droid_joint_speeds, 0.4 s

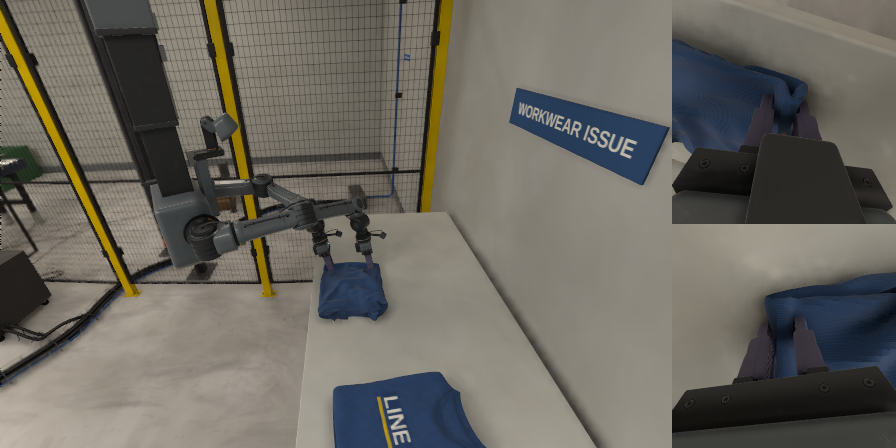R joints 95 10 -127 39 -76 14 -31, 671 -303 820, 7 -30 -95, -49 -84 23, 25. L joints 90 -13 -101 62 -59 2 -42, 515 -213 821, 14 -34 -93, 48 84 -23, 25. Torso joints 299. Base. Camera -13 -1270 1713, 41 77 -49, 87 -49 -5

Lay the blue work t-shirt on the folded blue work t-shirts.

[-0.02, -0.05, -0.06, -0.07, -0.04, 0.02, -0.05, 0.84, -0.03, 0.03, 0.03, 0.03, 0.04, 0.00, 0.01, 0.84, 0.000, 0.000, 0.000, 0.000]
